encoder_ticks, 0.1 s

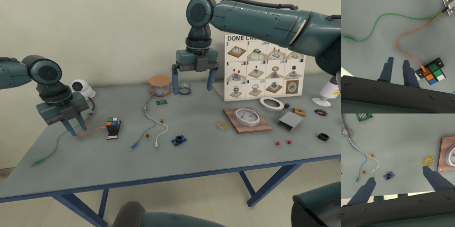R joints 112 39 -97 89 107 -97 50, 491 -192 166, 0 0 -100, 0 -100 0, 110. L joints 111 39 -115 92 106 -79 80, 502 205 57, 0 1 -100, 53 -85 -1, 23. Torso joints 262. Base. Head -14 40. Camera 112 -21 400, 74 -19 -64, -24 -97 0
3323,2489,945,3059,3266,942,2619,110,3308,2488,741,3090,3254,1149,2956,23,262,0,0,2048,1889,2503

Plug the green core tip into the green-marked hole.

3322,2489,944,3060,3265,942,2619,110,3308,2531,747,3121,3239,1142,2770,23,263,0,0,2048,1891,2501
